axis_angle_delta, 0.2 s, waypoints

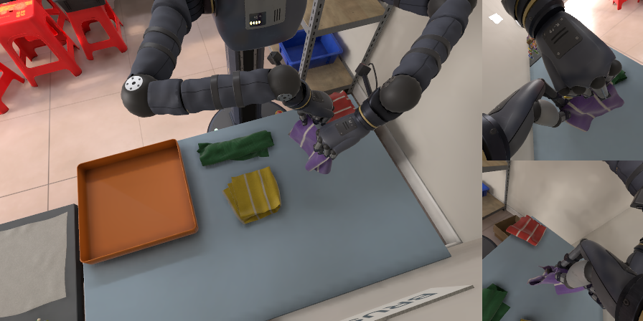R 447 26 206, 0 0 -100, 0 100 0, 0, tips 14 33 125, 23 47 124, 4 47 126, -10 43 56, -22 42 51. L 542 27 206, -1 0 -100, 0 100 0, 0, tips 15 -34 125, 25 -48 125, 8 -49 126, -10 -43 56, -22 -42 51. Base. Camera 829 -262 847, -44 10 -89, 28 96 -3

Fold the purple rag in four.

right position: -1.6 -1.4 0.4; rotation: -0.13 0.14 -0.98 1.8; thumb: 0.3 1.8 -0.5; index: -0.1 -0.5 -0.2; middle: 0.1 -0.7 -0.4; ring: 0.0 0.0 0.0; little: 0.0 0.0 0.0
left position: -1.7 -1.5 -0.1; rotation: -0.22 -0.16 -0.96 2.0; thumb: 0.1 -1.9 -0.6; index: -0.4 0.9 -0.4; middle: -0.3 0.9 -0.4; ring: 0.0 0.1 0.1; little: 0.1 0.1 0.1
base: 0.0 0.0 0.0
